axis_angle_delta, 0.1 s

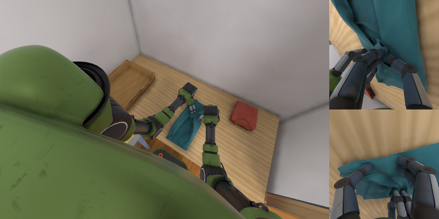R 550 -25 21, 0 9 -100, -99 13 1, 56, tips 0 -37 145, 12 36 146, -12 36 146. L 532 66 36, -21 -55 -81, 47 67 -58, 0, tips 0 7 146, 12 -5 148, -12 -5 147. Base. Camera 86 35 843, 38 25 -89, 55 -84 0

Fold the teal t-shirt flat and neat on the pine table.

right position: 0.0 0.0 -0.2; rotation: -0.22 0.97 -0.12 0.2; gripper: 5.7; thumb: 0.0 -0.1 0.1; index: 0.0 0.0 0.1; middle: 0.0 0.0 0.1
left position: -0.1 0.2 0.1; rotation: 0.52 0.26 -0.82 0.3; thumb: 0.0 -2.3 -1.3; index: 0.0 2.0 -1.0; middle: 0.0 1.7 -0.9
base: 0.0 0.0 0.0
